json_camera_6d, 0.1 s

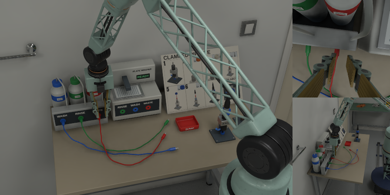R -211 67 1777, -2 75 66, 97 -13 18, 30. Camera 1230, 0 -80 -60
{"arm": {"position": [-0.211, 0.067, 1.777], "rotation": [-0.224, -0.651, 0.725, 0.974, -0.135, 0.180], "gripper": 0.030}}

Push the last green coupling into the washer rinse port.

{"arm": {"position": [-0.161, 0.061, 1.776], "rotation": [-0.139, -0.653, 0.745, 0.990, -0.089, 0.107], "gripper": 0.030}}
